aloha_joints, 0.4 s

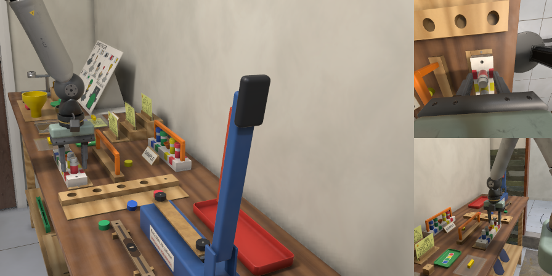R joints 24 27 10 132 -12 22 -93, 400 -96 51, 0 0 -100, -100 0 0, 46. Torso joints 482. Base. Camera 191 -1245 537, 45 83 -33, 88 -47 5
[0.425, 0.472, 0.183, 2.296, -0.214, 0.388, -1.631, 0.42, 0.482, 0.000, 0.000, 0.000]

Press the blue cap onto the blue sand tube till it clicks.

[0.427, 0.407, 0.183, 2.293, -0.160, 0.453, -1.683, 0.42, 0.483, 0.000, 0.000, 0.000]
